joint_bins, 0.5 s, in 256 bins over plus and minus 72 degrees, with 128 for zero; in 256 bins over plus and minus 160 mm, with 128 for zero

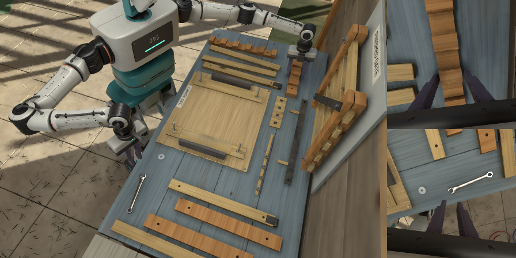R joints 90 72 -82 117 93 -96 46, 390 -331 129, 1 0 -100, 0 -100 0, 26. L joints 71 57 -67 38 78 -82 95, 520 617 17, 7 3 -100, 91 42 7, 65. Torso joints 365. Base. Camera 903 -533 1023, -41 41 -81, 70 71 0

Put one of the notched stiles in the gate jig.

128 128 128 128 128 128 128 53 128 128 128 128 128 128 128 76 128 128 128 128
